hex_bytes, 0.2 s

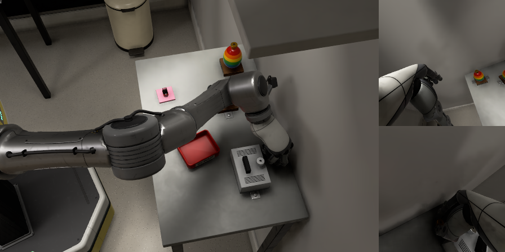R 214 951 458, 1 100 -1, 63 -2 -77, 12, tips 16 35 134, 26 63 136, 7 64 135, -11 44 65. L -77 657 851, 0 100 0, -88 0 -48, 104, tips 9 10 133, 25 -112 135, 7 -113 135, -11 -113 131. Base. Camera 969, -1 87 50, 100 1 0

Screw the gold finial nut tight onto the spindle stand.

80780775F800800800FFF8007FF7F48008008008008008008008037E8800800800800800800000800800800800800800800800800800800800800800800
